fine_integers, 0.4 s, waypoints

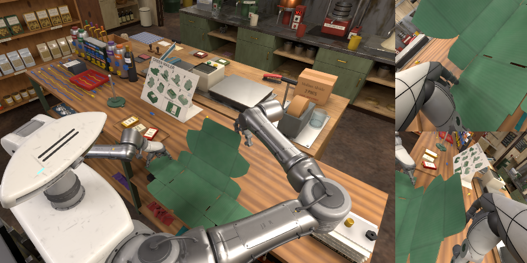R 688 -76 252, -1 -3 -100, 47 88 -4, 30, tips 14 19 122, 16 83 123, 7 47 81, -11 43 72. L 512 271 14, 1 0 -100, -93 36 -1, 75, tips 9 11 132, 16 -113 134, 7 -47 80, -11 -43 71. Base. Camera 1 -405 935, 58 48 -65, 64 -77 0
68836,-7585,25247,-7533,-30475,569,3008,1447,1890,12234,1628,8314,12314,683,4723,8054,-1062,4339,7182,51155,27102,1406,-17710,25827,-172,7505,867,1105,13213,1625,-11320,13378,659,-4721,8015,-1085,-4343,7136,0,0,0

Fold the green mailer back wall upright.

62992,-9134,27187,-3752,-30981,1972,2974,1442,1923,12252,1685,8158,12287,684,4724,8065,-1087,4340,7214,51147,27148,674,-17893,25753,-167,6016,969,583,13337,1525,-10819,13473,684,-4726,8094,-1083,-4344,7128,0,-7,-1
